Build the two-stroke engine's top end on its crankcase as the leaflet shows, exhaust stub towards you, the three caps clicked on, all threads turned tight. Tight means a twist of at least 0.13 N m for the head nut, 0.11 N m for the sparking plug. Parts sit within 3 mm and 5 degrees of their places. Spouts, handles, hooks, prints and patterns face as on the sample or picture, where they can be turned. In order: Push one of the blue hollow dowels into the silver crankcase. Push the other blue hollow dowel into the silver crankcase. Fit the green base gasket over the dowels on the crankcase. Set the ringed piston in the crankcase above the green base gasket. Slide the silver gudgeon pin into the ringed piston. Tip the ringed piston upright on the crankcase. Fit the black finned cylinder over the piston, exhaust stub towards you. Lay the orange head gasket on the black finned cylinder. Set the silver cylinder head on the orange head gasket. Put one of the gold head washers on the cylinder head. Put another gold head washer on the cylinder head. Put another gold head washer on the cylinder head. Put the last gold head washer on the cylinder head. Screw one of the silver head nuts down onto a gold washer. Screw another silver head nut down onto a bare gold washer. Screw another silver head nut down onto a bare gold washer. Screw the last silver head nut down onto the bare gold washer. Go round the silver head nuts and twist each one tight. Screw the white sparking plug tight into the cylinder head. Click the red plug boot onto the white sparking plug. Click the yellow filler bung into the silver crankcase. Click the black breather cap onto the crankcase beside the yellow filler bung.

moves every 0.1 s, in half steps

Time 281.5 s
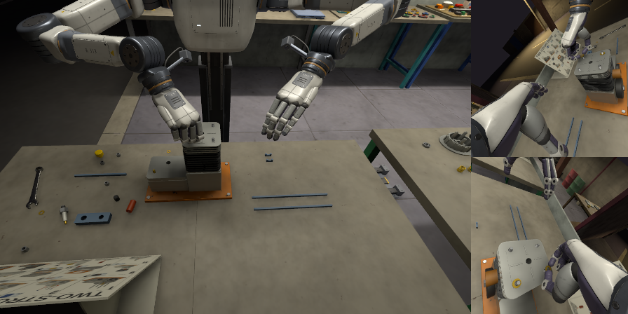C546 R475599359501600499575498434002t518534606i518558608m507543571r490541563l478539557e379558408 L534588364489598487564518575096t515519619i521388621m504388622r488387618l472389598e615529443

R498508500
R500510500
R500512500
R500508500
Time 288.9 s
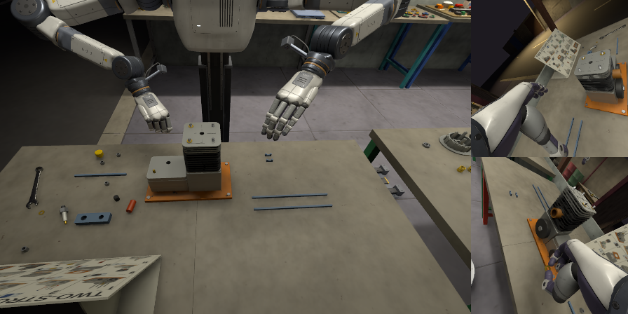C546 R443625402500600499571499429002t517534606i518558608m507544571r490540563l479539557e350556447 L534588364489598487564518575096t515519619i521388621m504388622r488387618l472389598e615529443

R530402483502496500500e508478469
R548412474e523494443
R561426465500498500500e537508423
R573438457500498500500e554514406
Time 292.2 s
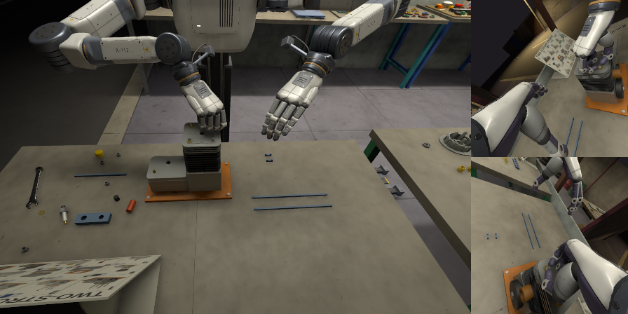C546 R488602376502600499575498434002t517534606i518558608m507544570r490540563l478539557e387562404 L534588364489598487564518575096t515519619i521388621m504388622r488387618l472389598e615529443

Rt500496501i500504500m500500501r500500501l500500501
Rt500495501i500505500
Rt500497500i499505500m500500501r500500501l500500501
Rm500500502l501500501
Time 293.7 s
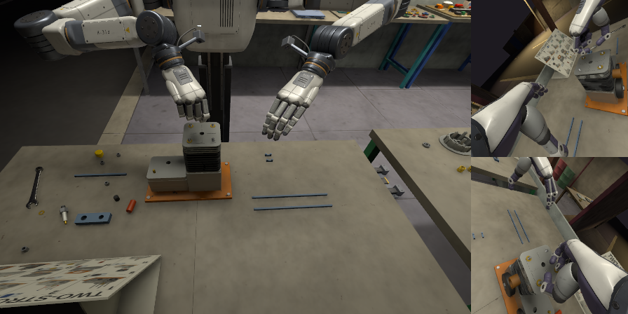C546 R475593372502600500563499422009t517530607i518564608m506544574r490540566l479539559e378556409 L534588364488598487564518575096t515519619i521388621m504388622r488387618l472389598e615529443

R396538468500524502500
R402538472500522502500
R400538469500522500500
R400538469500522500500e451492558
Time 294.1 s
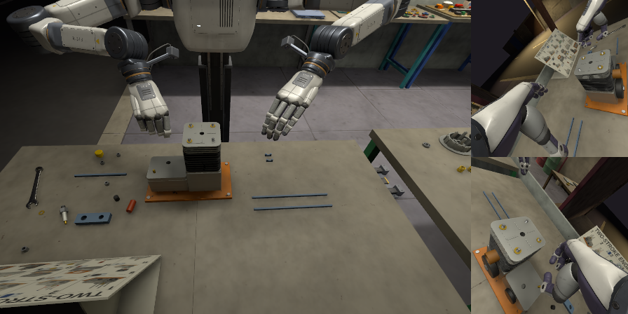C546 R453601365501600499549499413009t517530607i518564608m506544574r490540566l479539559e365557422 L534588364488598487564518575096t515519619i521388621m504388622r488387618l472389598e615529443

R398540469502524500500e460490552
R398540469502524500500e465488548
R400538469500522502500
R400538469500522502500
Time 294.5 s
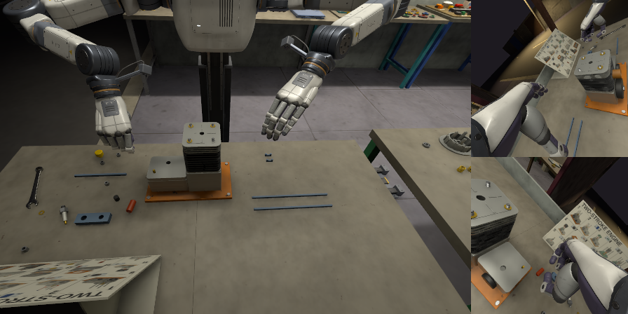C546 R432609359501600500533500406009t517530607i518564608m506544574r490540566l479539559e357554432 L534588364488598487564518575096t515519619i521388621m504388622r488387618l472389598e615529443

R400538469500524500500
R400538469500522500500
R398538469500522502500
R398538469500524502500
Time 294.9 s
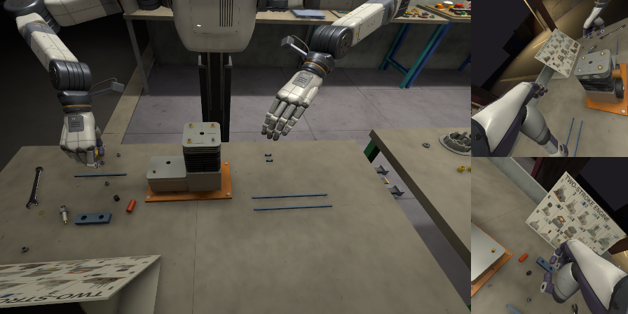C546 R413616353501600500520500402009t517530607i518564608m506544574r490540566l479539559e353554439 L534588364488598487564518575096t515519619i521388621m504388622r488387618l472389598e615529443

R400538469500524500500
R400538469500522500500
R400538471500522502500
R398538469498524502500e500500498
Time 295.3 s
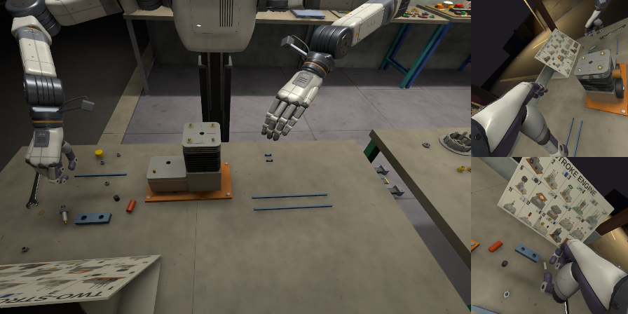C546 R389625346500600500501500400009t517530607i518564608m506544574r490540566l479539559e352554441 L534588364489598487564518575096t515519619i521388621m504388622r488387618l472389598e615529443

R400540469500524500500
R402538470500522500500
R407548473500524502500
R419558475500524502500
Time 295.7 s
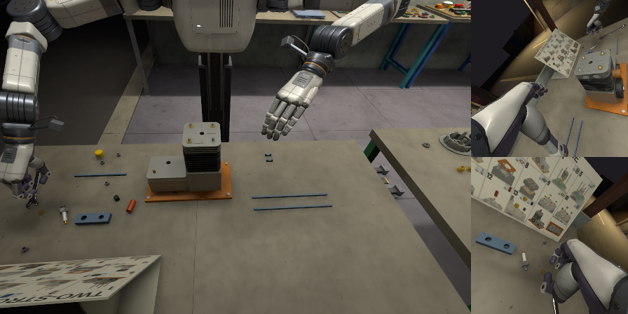C546 R368634340501600500483500401009t517530607i518564608m506544574r490540566l479539559e354556439 L534588364489598487564518575096t515519619i521388621m504388622r488387618l472389598e615529443

R450576485500520502500
R483586495500512502500
R500560500500506502500
hold
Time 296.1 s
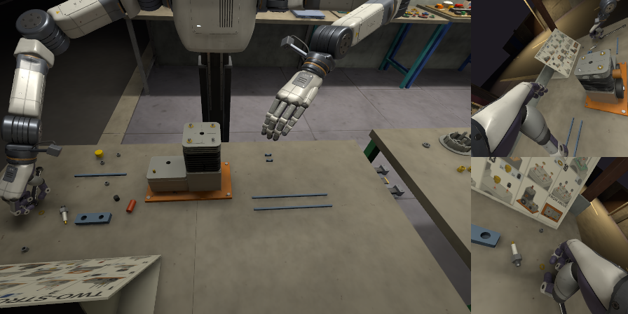C546 R362649338500600501474501404009t517530607i518564608m506544574r490540566l479539559e358564435 L534588364489598487564517575096t515519619i521388621m504388622r488387618l472389598e615529443

hold
hold
R498512489
R494526479498500500500
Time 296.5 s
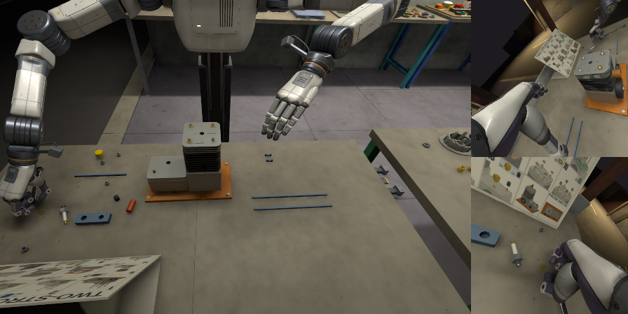C546 R361650337500600500473500404009t517530607i518564608m506544574r490540566l479539559e359565434 L534587364489598487564518575096t515519619i521388621m504388622r488387618l472389598e615529443

R495532481
R498528491500500500500
R500524498
R500520500
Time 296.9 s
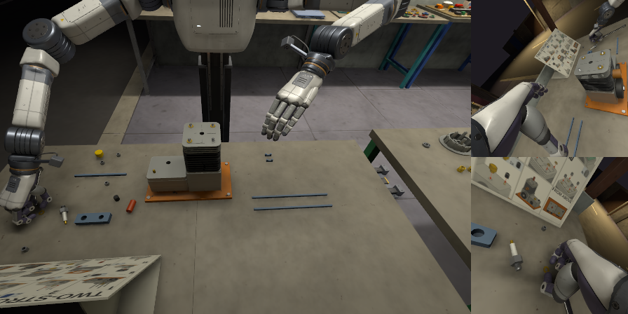C546 R361655334500600500473500404009t517530607i518564608m506544574r490540566l479539559e362568431 L534588364489598487564517575096t515519619i521388621m504388622r488387618l472389598e615529443

R500514500
Rt500499500
Ri500501501
hold
Rt500504500i500496501
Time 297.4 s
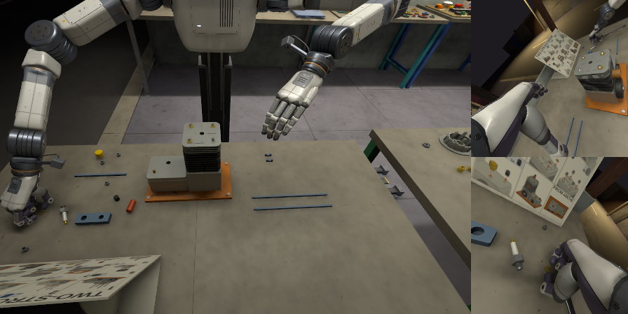C546 R361657334500600499473499404009t517529606i518564607m506544574r490540566l479539559e363569430 L534588364488598487564518575096t515519619i521388621m504388622r488387618l472389598e615529443

hold
Ri500496501
Rt500503501i500496501
Ri500496501
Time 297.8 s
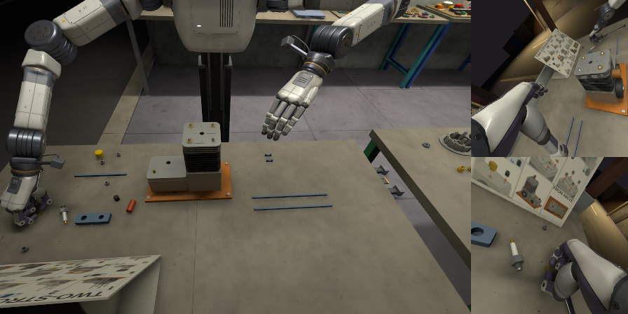C546 R361657334500600499473499404003t517534606i518560607m506544574r490540566l479539559e363569430 L534588364488598487564518575096t515519619i521388621m504388622r488387618l472389598e615529443

Rt500502500i500495500
Rt500502500i500495500
Rt500499499i500499499r500500499
Rm500500498r500500498l500500499
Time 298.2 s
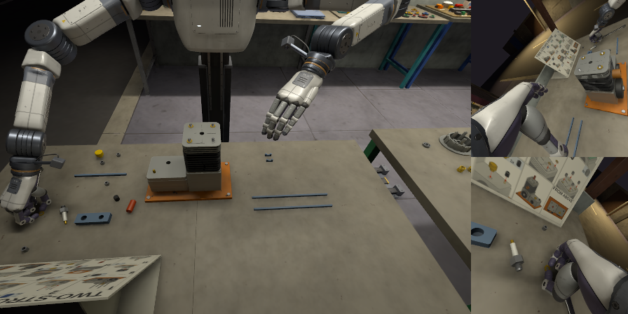C546 R361657334500600499473499404001t517534607i518558608m506544574r490540566l479539559e363569430 L534588364488598487564518575096t515519619i521388621m504388622r488387618l472389598e615529443

Rl500500498
Rt500501499i500498500m500500497r500500498
hold
hold
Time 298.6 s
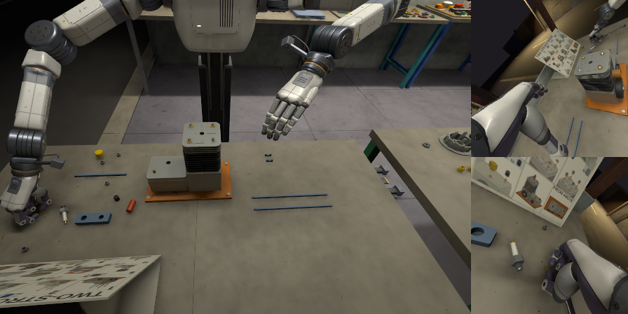C546 R361657334500600499473499404002t517534606i518558607m506544571r490540564l479539557e363569430 L534588364488598487564518575096t515519619i521388621m504388622r488387618l472389598e615529443

R500496502
R506486503
R531464508500492500500
R561442513500484500500e474464518
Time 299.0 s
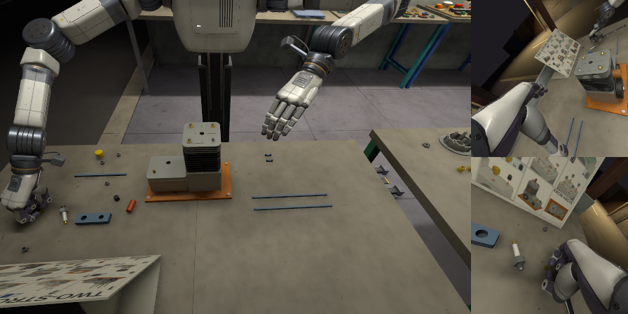C546 R364654335500600500475500403002t517534606i518558608m506544570r490540563l479539557e361567432 L534588364489598487564517575096t515519619i521388621m504388622r488387618l472389598e615529443

R580432517500480500500e474458518
R588432518500478500500e481468515
R588436518502478498500e486474512
R588438516502478498500
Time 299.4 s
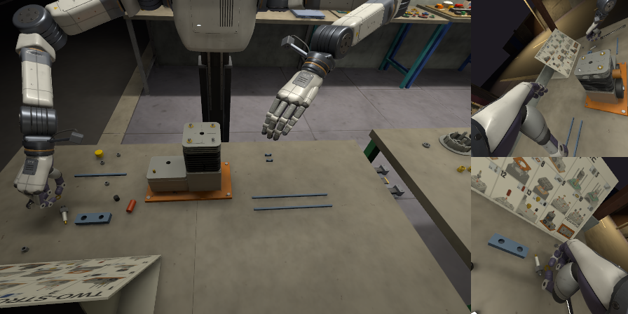C546 R381639338500600499490499400002t517534606i518558608m506544570r490540563l479539557e357560435 L534587364488598487564518575096t515519619i521388621m504388622r488387618l472389598e615529443

R587438516500478500500
R588434516500478500500
R588434518500478498500
R590434519500478498500
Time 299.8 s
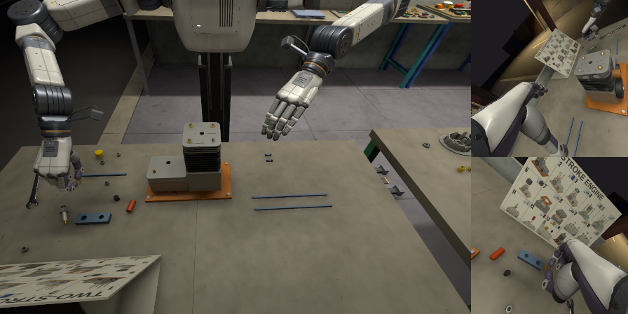C546 R400626342500600499506499400002t517534606i518558608m506544570r490540563l479539557e356557435 L534588364489598487564518575096t515519619i521388621m504388622r488387618l472389598e615529443

R588436518500478500500
R588436516502476500500
R588434516502476498500
R588434516500478498500e516488470
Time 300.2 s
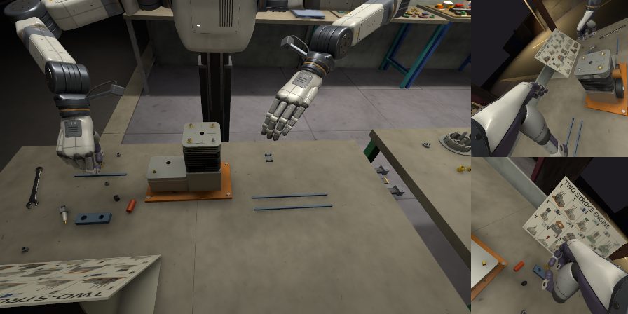C546 R419612346500600500523500403002t517534606i518558608m506544570r490540563l479539557e357555431 L534588364489598487564517575096t515519619i521388621m504388622r488387618l472389598e615529443

R588436518500478500500e519482465
R588436518500478500500e523486462
R588436516500478500500
R588434516502478500500
